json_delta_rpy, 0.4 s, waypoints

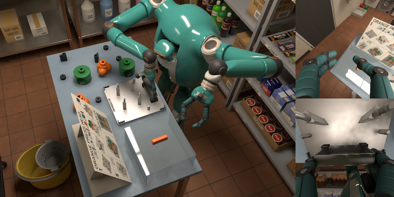R 289 70 75, -3 3 -100, -23 -97 -2, 126, tips 0 -74 145, 12 70 146, -12 70 146. L 425 503 379, 65 20 -74, 31 -95 1, 39, tips 0 29 146, 12 -27 147, -12 -27 147. Base. Camera 978 906 1376, -38 -47 -79, -80 60 3

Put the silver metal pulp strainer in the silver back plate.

{"right": {"position": {"x": 1.0, "y": -0.4, "z": 0.0}, "rotation": {"roll": 0.0, "pitch": 0.0, "yaw": 0.1}, "thumb": {"thumb_x": 0.0, "thumb_y": -1.6, "thumb_z": -0.1}, "index": {"index_x": 0.0, "index_y": 1.7, "index_z": 0.0}, "middle": {"middle_x": 0.0, "middle_y": 1.6, "middle_z": 0.0}}, "left": {"position": {"x": -0.1, "y": 0.0, "z": 0.2}, "grip": 0.32, "thumb": {"thumb_x": 0.0, "thumb_y": 0.4, "thumb_z": 0.3}, "index": {"index_x": 0.0, "index_y": -0.4, "index_z": 0.1}, "middle": {"middle_x": 0.0, "middle_y": -0.4, "middle_z": 0.1}}}
